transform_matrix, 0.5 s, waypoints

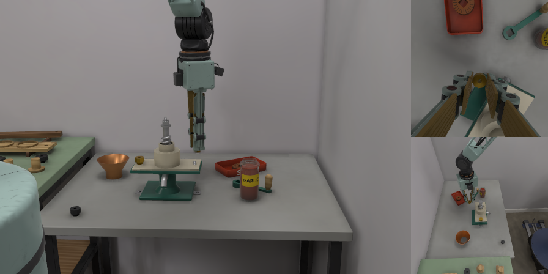R 448 -798 131, 0 -1 -100, -90 43 0, 26. Base. Camera -550 45 512, 72 -64 -27, -66 -75 -1
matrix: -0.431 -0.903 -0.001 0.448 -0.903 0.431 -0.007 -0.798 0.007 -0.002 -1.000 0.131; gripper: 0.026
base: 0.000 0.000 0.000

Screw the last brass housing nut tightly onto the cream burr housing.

matrix: -0.080 -0.997 0.001 0.421 -0.997 0.080 0.002 -0.771 -0.003 0.000 -1.000 0.147; gripper: 0.000
